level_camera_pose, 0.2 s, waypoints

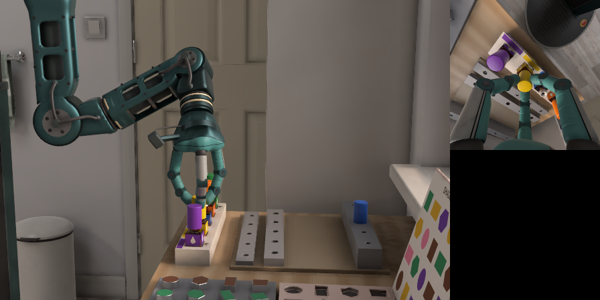R -48 325 1200, 1 100 0, -15 0 99, 21, tips 0 -19 152, 16 9 152, -16 9 152. Base. Camera 422, 0 19 98, 100 0 0
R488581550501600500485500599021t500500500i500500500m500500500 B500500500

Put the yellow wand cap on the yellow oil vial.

R488581550501600500489500599006t500510496i488491494m513491492
